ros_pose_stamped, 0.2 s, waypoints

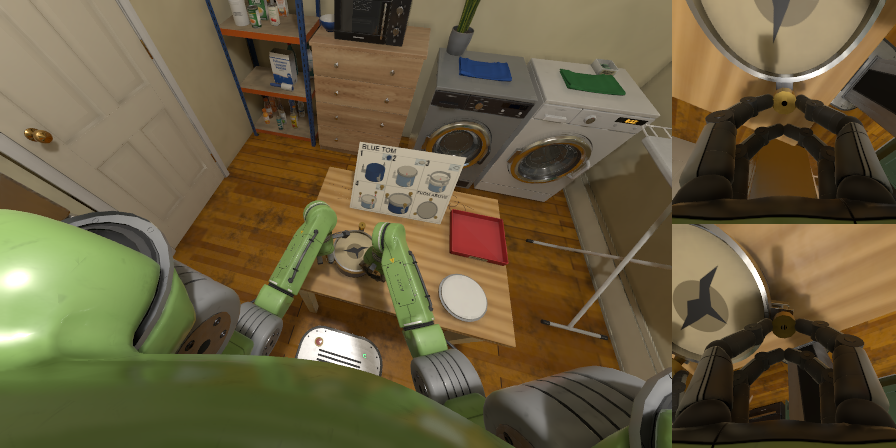R 383 -43 871, 0 1 -100, -39 -92 -1, 21, tips 19 -18 147, 18 19 146, -18 6 142, -18 -6 142. L 397 145 871, 0 1 -100, -89 -46 0, 21, tips 19 18 147, 18 -18 146, -18 -6 143, -18 6 142. Base. Camera 97 18 1632, 49 13 -86, 26 -97 0
right_pose: {position: {x: 0.3833, y: -0.0432, z: 0.8711}, orientation: {x: -0.980, y: 0.200, z: 0.002, w: 0.003}}
right_gripper: {position: 0.0212}
right_thumb: {thumb_x: 0.0188, thumb_y: -0.0183, thumb_z: 0.1466}
right_index: {index_x: 0.0184, index_y: 0.0189, index_z: 0.1459}
right_middle: {middle_x: -0.0184, middle_y: 0.0062, middle_z: 0.1415}
right_ring: {ring_x: -0.0184, ring_y: -0.0062, ring_z: 0.1415}
left_pose: {position: {x: 0.3974, y: 0.1454, z: 0.8711}, orientation: {x: -0.854, y: 0.520, z: 0.002, w: 0.002}}
left_gripper: {position: 0.0205}
left_thumb: {thumb_x: 0.0186, thumb_y: 0.0182, thumb_z: 0.1465}
left_index: {index_x: 0.0184, index_y: -0.0183, index_z: 0.1464}
left_middle: {middle_x: -0.0184, middle_y: -0.0060, middle_z: 0.1425}
left_ring: {ring_x: -0.0184, ring_y: 0.0063, ring_z: 0.1424}
base: {forward: 0.0000, left: 0.0000, turn_left: 0.000}

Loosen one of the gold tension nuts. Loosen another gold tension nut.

right_pose: {position: {x: 0.3823, y: -0.0519, z: 0.8716}, orientation: {x: -0.999, y: -0.043, z: 0.001, w: -0.001}}
right_gripper: {position: 0.0068}
right_thumb: {thumb_x: 0.0180, thumb_y: -0.0052, thumb_z: 0.1416}
right_index: {index_x: 0.0184, index_y: 0.0006, index_z: 0.1383}
right_middle: {middle_x: -0.0184, middle_y: 0.0018, middle_z: 0.1393}
right_ring: {ring_x: -0.0184, ring_y: -0.0018, ring_z: 0.1393}
left_pose: {position: {x: 0.3915, y: 0.1395, z: 0.8716}, orientation: {x: -0.956, y: 0.294, z: 0.000, w: -0.002}}
left_gripper: {position: 0.0055}
left_thumb: {thumb_x: 0.0190, thumb_y: 0.0051, thumb_z: 0.1415}
left_index: {index_x: 0.0184, index_y: 0.0005, index_z: 0.1394}
left_middle: {middle_x: -0.0184, middle_y: 0.0005, middle_z: 0.1395}
left_ring: {ring_x: -0.0184, ring_y: 0.0003, ring_z: 0.1394}
base: {forward: 0.0001, left: 0.0001, turn_left: 0.000}
